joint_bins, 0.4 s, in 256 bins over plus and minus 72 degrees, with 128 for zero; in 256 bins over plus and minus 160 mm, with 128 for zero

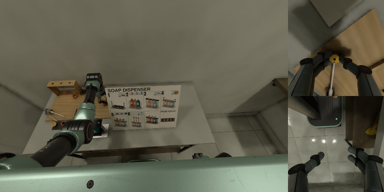R joints -58 31 134 17 -72 22, 129 -303 818, 0 0 -100, 100 0 0, 59, tips 0 -39 145, 12 38 146, -12 38 146. L joints 32 3 58 2 -90 -40, 584 262 828, 0 0 -100, -78 63 0, 15, tips 0 15 145, 12 -17 146, -12 -18 147. Torso joints 796. Base. Camera 123 -4 1545, 56 -3 -83, -5 -100 0

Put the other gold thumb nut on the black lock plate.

128 128 128 128 128 128 122 128 128 128 128 128 128 128 128 128 124 126 142 127 119 129 1 128 128 128 128 128 128 128 128 128 128 128 128 128
